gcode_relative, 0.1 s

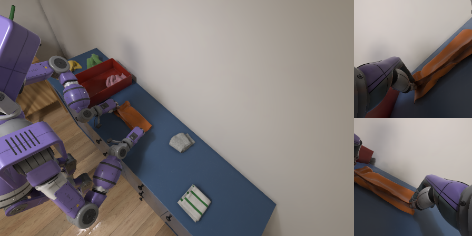R 501 -222 24, 53 19 -83, 84 3 54, 0, tips 10 40 125, 17 48 125, 7 45 63, -10 43 56. L 511 3 27, 55 11 -82, -83 9 -55, 0, tips 11 -42 124, 17 -51 125, 7 -45 63, -10 -44 56. Base. Camera 180 -614 1000, 49 26 -83, 67 -73 16

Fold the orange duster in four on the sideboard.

T1 G91 G1 X-0.2 Y0.0 Z0.8 A-0.2 B0.8 C0.0 S0.0
T1 M100 (thumb) -0.7 -9.2 3.2
T1 M100 (index) -1.6 9.4 3.7
T1 M100 (middle) 0.0 -0.3 2.4
T1 M100 (ring) 0.0 -0.9 2.3
T2 G91 G1 X0.2 Y-0.1 Z0.8 A-0.2 B0.8 C0.0 S0.0
T2 M100 (thumb) -0.8 8.5 3.3
T2 M100 (index) -1.6 -8.6 3.9
T2 M100 (middle) 0.0 -0.3 2.4
T2 M100 (ring) 0.0 0.9 2.2
